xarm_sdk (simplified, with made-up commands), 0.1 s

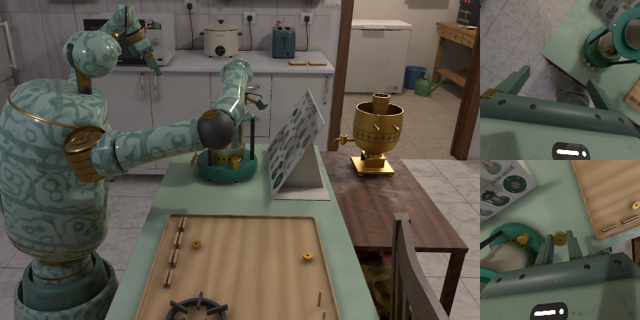R 547 -135 210, 0 0 -100, -62 -79 0, 25. L 415 342 346, 42 0 -91, -1 -100 0, 110. Base. Camera 75 -1283 705, 36 84 -41, 92 -39 1
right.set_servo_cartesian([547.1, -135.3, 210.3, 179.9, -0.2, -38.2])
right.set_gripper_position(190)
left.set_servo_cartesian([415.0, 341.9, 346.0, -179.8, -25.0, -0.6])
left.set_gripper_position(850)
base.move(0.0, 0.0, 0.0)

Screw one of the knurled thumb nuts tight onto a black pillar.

right.set_servo_cartesian([546.2, -81.8, 224.1, 180.1, -0.1, -32.0])
right.set_gripper_position(1)
left.set_servo_cartesian([414.8, 341.6, 346.2, -179.9, -25.0, -0.6])
base.move(-0.1, -0.2, 0.0)
